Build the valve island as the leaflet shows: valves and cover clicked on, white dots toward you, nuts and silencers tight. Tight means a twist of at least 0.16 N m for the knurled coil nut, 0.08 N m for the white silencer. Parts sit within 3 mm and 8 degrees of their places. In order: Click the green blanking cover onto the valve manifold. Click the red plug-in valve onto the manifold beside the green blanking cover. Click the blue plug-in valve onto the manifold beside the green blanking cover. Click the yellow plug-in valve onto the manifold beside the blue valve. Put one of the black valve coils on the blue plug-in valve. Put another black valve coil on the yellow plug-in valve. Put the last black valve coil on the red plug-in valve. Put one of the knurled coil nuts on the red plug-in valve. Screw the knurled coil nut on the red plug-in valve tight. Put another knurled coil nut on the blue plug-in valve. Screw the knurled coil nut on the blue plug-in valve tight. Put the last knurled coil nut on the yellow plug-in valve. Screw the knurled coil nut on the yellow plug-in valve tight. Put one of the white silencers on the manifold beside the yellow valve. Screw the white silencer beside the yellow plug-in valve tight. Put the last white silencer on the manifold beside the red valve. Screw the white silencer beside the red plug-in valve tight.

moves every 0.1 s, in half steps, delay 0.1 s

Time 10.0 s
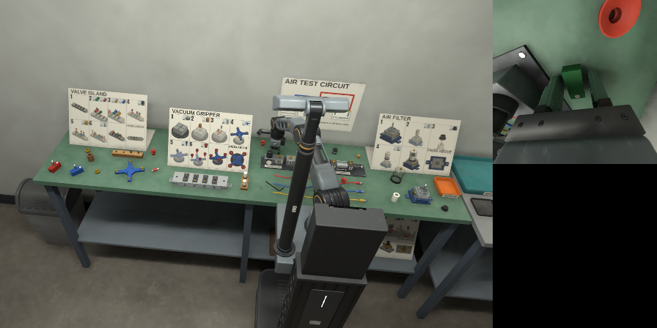C543 R562831627500600499524501597044e581741555

hold
R500500500500500500473
hold
hold
hold
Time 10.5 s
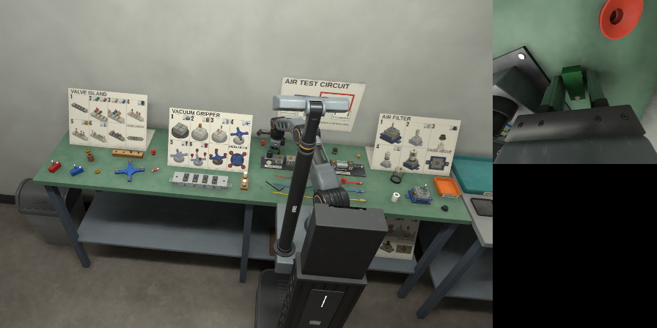C543 R562831627500600499524501597034e581741555

hold
hold
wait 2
R500476500
R500448500500504500500
R501414501501516501500
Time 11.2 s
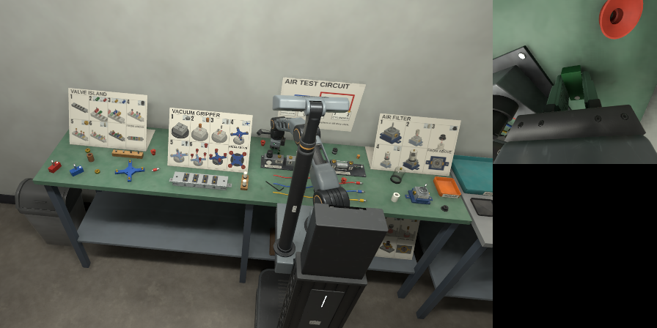C543 R562828627500600499524501597025e581738554

R501394499500526500500
R507382496500532500500
R514384492500532500500
R536398479500532500500
R557414467499532499500
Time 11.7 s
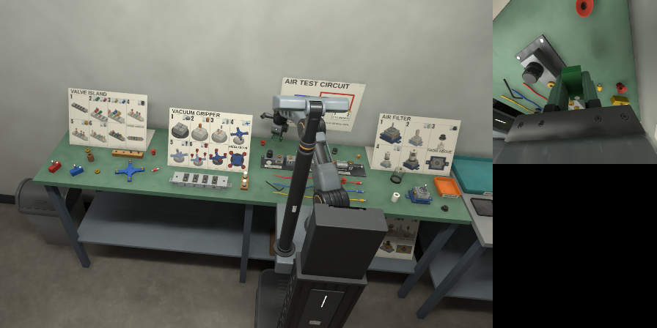C543 R564800626500600500547500588025e585723546

R580442453497532500500
R594468448499532501500
R601488444500532500500
R603496442500532500500
R604500441499532499500
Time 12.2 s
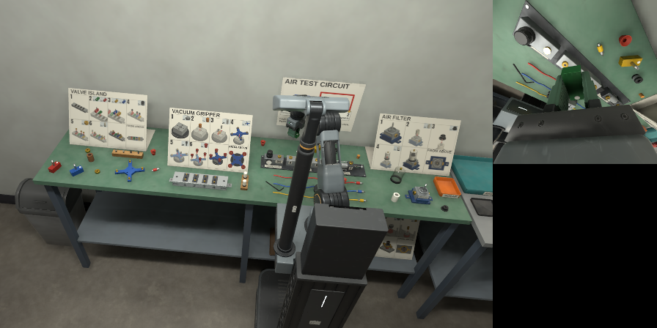C543 R584790615499600500569500573025e594710536

R606502442499532499500
R604502444499532499500
R603500442500532500500
R601500441500532500500
R601500438499532499500
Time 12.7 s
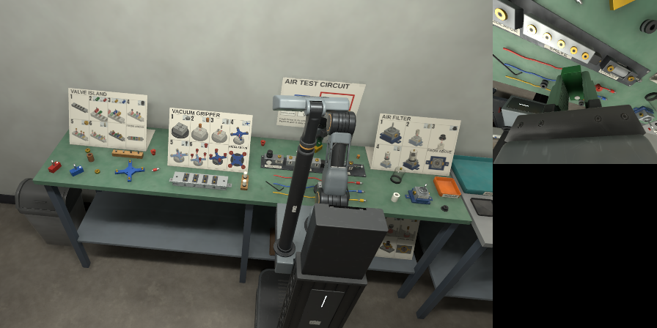C543 R613790598499600500588501547025e605701522

R599500435499532499500
R596500432499532499500
R593500426500532500500
R590500424499532499500
R585500418499530499500
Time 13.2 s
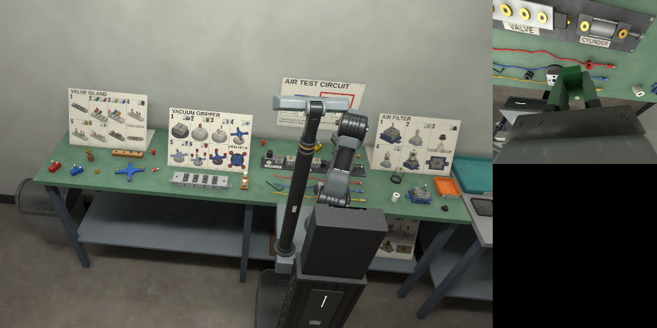C543 R638790580499600500598501519025e612697511

R579500412499532499500
R574500406500532500500
R568500403499532499500
R561500399499532499500
R554500395499532499500
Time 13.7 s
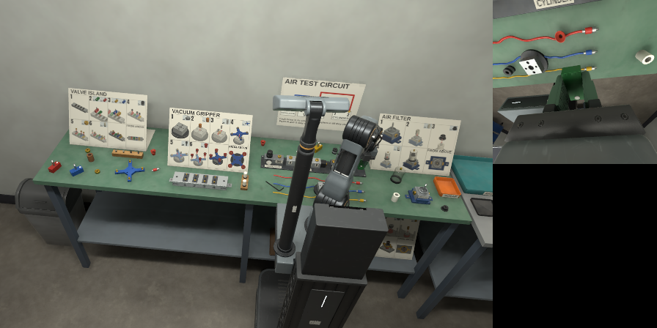C543 R657790556499600500600501490025e613694499

R548500392499532499500
R543500389499532499500
R536500387499532499500
R530500384497532500500
R526500386497530500500
